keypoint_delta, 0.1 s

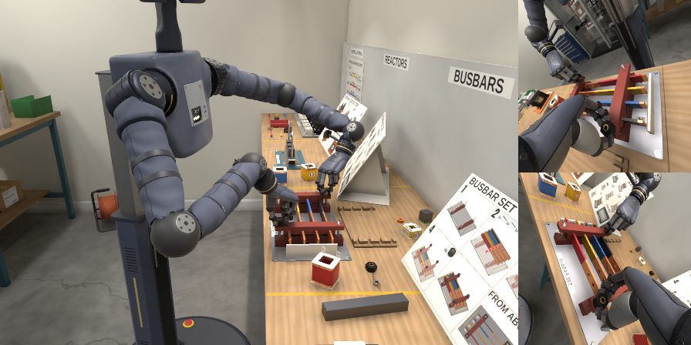R 55 526 985, -1 100 -1, 82 1 58, 19, tips 14 29 124, 24 64 125, 5 61 124, -10 43 56, -22 42 51. L 231 526 1206, 0 100 -1, 77 1 63, 20, tips 14 -29 124, 24 -65 125, 5 -64 125, -10 -43 56, -22 -41 51. Base. Camera 1464, 0 36 93, 100 1 0

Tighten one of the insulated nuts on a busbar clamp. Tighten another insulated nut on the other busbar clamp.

R499500502506500520491500482t506517495i498491497m501494497r500500500l500500500 L498500501494500483506501522t505483496i498510497m500508497r500499500l501500501 B500500500
